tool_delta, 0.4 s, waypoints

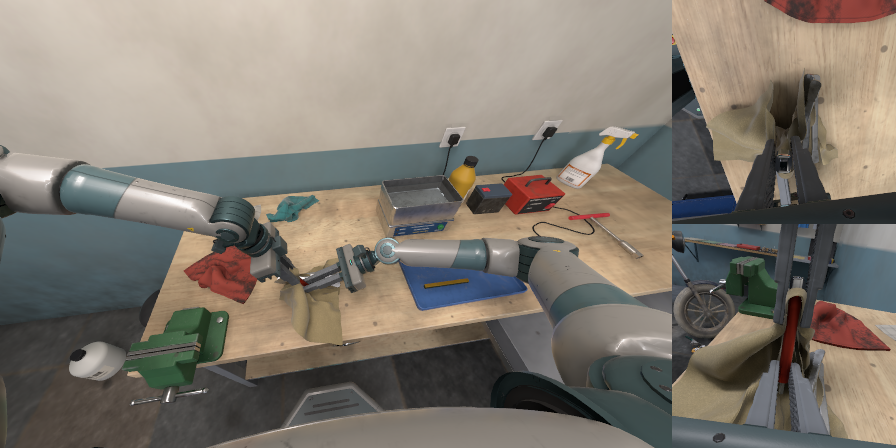R -84 623 310, -90 40 -19, -20 0 98, 14. L -117 557 303, 31 95 6, -19 0 98, 19. Base. Head -8 48. Camera 1577, 0 75 67, 100 0 0

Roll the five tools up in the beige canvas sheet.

R501500500500500500515 L500499500500500500496 B500500500
